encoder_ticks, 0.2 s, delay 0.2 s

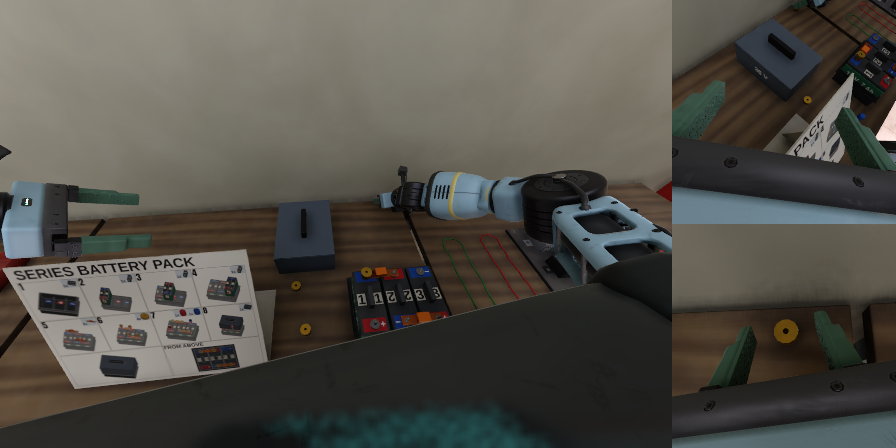R joints 90 37 -114 64 -139 22 69, 687 -329 43, 71 3 -70, 5 -100 1, 59. L joints 48 68 -19 118 -74 64 -29, 447 259 334, 36 -74 -57, -90 -43 -1, 110. Torso joints 493. Base. Camera 123 -17 614, 64 -14 -75, -22 -98 0
3072,2469,750,2776,465,2302,2835,59,2591,2819,1826,3388,1209,2772,1714,110,493,0,0,2048

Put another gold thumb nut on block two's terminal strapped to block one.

3067,2465,754,2771,460,2302,2837,50,2590,2819,1826,3388,1209,2772,1713,110,493,0,0,2048
